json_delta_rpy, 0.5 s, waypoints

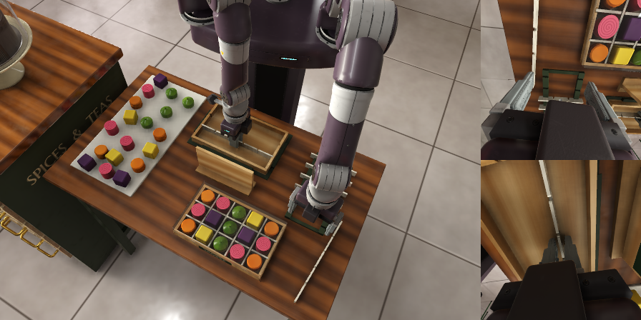R 271 -45 25, 0 0 -100, 97 -26 0, 16. L 509 207 105, 0 -1 -100, -36 -93 1, 94. Base. Camera 884 115 939, -51 -12 -85, -23 97 0

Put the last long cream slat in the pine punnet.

{"right": {"position": {"x": -0.2, "y": -9.9, "z": 76.2}, "rotation": {"roll": -0.4, "pitch": -0.2, "yaw": -0.5}}, "left": {"position": {"x": 69.2, "y": 39.4, "z": -39.7}, "rotation": {"roll": 0.4, "pitch": -0.2, "yaw": -0.1}, "grip": 0.23}}
